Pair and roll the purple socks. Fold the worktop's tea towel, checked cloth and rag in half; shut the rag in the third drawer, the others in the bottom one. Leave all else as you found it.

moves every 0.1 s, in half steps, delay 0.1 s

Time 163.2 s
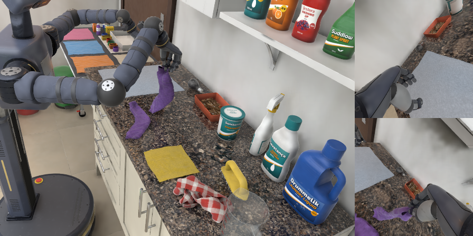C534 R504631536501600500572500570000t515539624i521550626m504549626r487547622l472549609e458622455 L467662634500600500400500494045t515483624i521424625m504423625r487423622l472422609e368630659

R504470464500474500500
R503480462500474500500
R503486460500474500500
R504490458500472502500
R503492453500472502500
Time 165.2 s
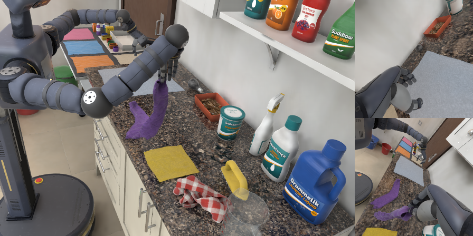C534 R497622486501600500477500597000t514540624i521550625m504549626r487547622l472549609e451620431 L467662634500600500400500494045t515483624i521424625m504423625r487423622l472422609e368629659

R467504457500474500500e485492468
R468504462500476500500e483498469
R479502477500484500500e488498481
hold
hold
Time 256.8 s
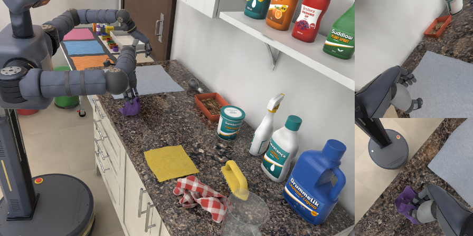C534 R465683538539561431470579553003t514535625i522553626m502552627r487547622l473549610e457626483 L467662634500600500400500494045t515483624i521424625m504423625r487423622l472422609e368629659

R489512514487498493500
R490512514489498493500
R494508509
hold
hold
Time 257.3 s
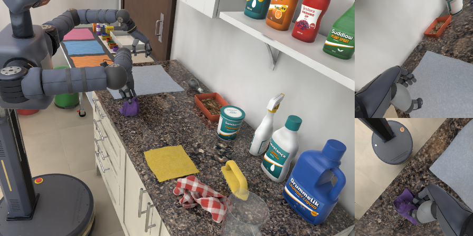C534 R463685541543553427474585546003t514535625i522553626m502552627r487547622l473549610e456626489 L467662634500600500400500494045t515483624i521424625m504423625r487423622l472422609e368629659

hold
R497502505
R493502513
R490502514
R491504512
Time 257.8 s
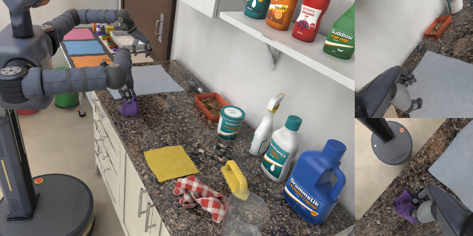C534 R462685543543553427473585546003t514535625i522553626m502552627r487547622l473549610e455627491 L467662634500600500400500494045t515483624i521424625m504423625r487423622l472422609e368629659

R491506510
R491508510
R493508511e497518514
R494510509e497524512
hold
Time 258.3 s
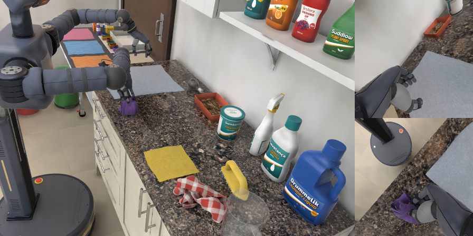C534 R460687546542553427473585546003t514535625i522553626m502552627r487547622l473549610e454629494 L467662634500600500400500494045t515483624i521424625m504423625r487423622l472422609e368629659

R500502502
R500498500
hold
hold
hold
R500494502513500507500t505537483i496478490
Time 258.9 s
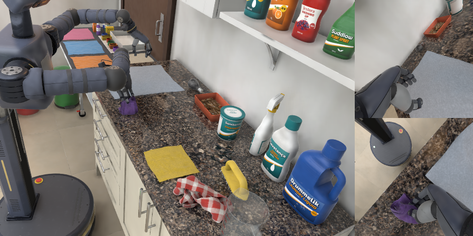C534 R460688546543553427473585546003t514535625i522553626m502552627r487547622l473549610e454631494 L467662634500600500400500494045t515483624i521424625m504423625r487423622l472422609e368629659

R499486506527500517500t503524490i498489495m502497497r499508501l498507501
R499486504532500520500t501500498i499510501m501513499r499519501l497516501
R500490502533502518500t500484500i499519500m501519500r500526500l499526500
R500492502533504518500t500480500i499519499m501516499l501519499
R500492500533504518500t500480500i498518498m501514499r501510499
